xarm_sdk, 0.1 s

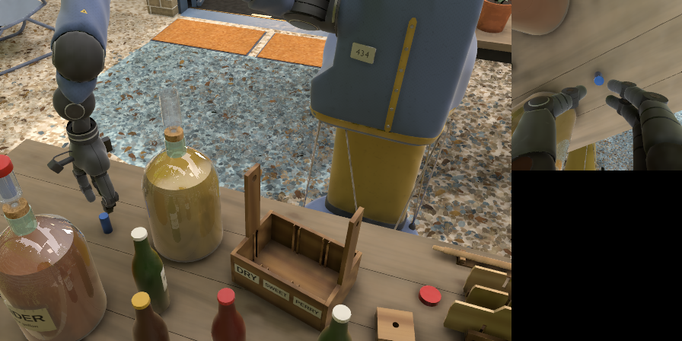R 739 -481 832, -1 -3 -100, -40 -92 3, 34, tips 0 -29 177, 15 27 178, -15 27 178. Base. Camera 1275 169 1560, -69 -33 -65, -43 90 0
arm.set_servo_cartesian([739.2, -481.3, 831.7, 178.2, -0.3, -23.6])
arm.set_gripper_position(189)
arm.move_thumb(0.0, -29.0, 176.6)
arm.move_index(15.2, 27.3, 177.7)
arm.move_middle(-15.2, 27.4, 178.0)
base.move(0.0, 0.0, 0.0)

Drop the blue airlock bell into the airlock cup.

arm.set_servo_cartesian([741.4, -485.3, 814.3, 177.8, -0.2, -23.9])
arm.set_gripper_position(144)
arm.move_thumb(0.0, -23.0, 175.6)
arm.move_index(15.2, 23.3, 177.2)
arm.move_middle(-15.2, 22.9, 177.5)
